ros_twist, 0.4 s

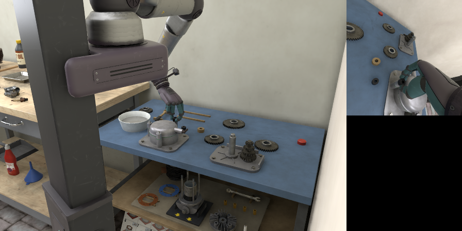R 442 237 84, 0 0 -100, 0 -100 0, 13, tips 11 33 123, 24 61 125, 11 62 124, -10 43 56, -22 42 51. Base. Camera -314 -638 572, 60 70 -38, 76 -65 -1

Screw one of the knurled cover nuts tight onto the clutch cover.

twist: {linear: {x: 0.000, y: 0.000, z: 0.001}, angular: {x: 0.00, y: 0.00, z: 0.00}}
gripper: {position: 0.013}
thumb: {thumb_x: -0.046, thumb_y: -0.097, thumb_z: 0.048}
index: {index_x: 0.008, index_y: 0.048, index_z: 0.019}
middle: {middle_x: 0.016, middle_y: 0.058, middle_z: 0.030}
ring: {ring_x: 0.000, ring_y: 0.000, ring_z: 0.000}
little: {little_x: 0.000, little_y: 0.000, little_z: 0.000}
cmd_vel: {linear: {x: 0.000, y: 0.000}, angular: {z: 0.000}}
